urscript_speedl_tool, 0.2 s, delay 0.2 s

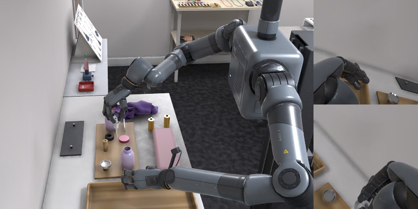R -141 788 1200, -1 100 1, -94 0 -35, 7, tips 17 34 123, 24 57 125, 6 59 125, -14 43 56. L -49 869 988, -30 50 81, 94 0 35, 68, tips 17 -4 123, 27 -89 125, 6 -89 125, -16 -89 121. Base. Camera 1002, 1 51 86, 100 -2 0

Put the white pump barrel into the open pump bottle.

speedl(in_tool([0.056, -0.022, -0.007, 0.00, 0.00, 0.00]), a=5) # right
rq_move(255) # right
set_thumb([0.000, 0.000, 0.000]) # right
set_index([0.000, 0.000, 0.000]) # right
set_middle([0.000, 0.000, 0.000]) # right
set_ring([0.000, 0.000, 0.000]) # right
speedl(in_tool([0.000, 0.000, 0.000, 0.00, 0.00, 0.00]), a=5) # left
rq_move(74) # left
set_thumb([0.000, 0.000, 0.000]) # left
set_index([0.000, 0.000, 0.000]) # left
set_middle([0.000, 0.000, 0.000]) # left
set_ring([0.000, 0.000, 0.000]) # left
set_base([0.000, 0.000, 0.00])
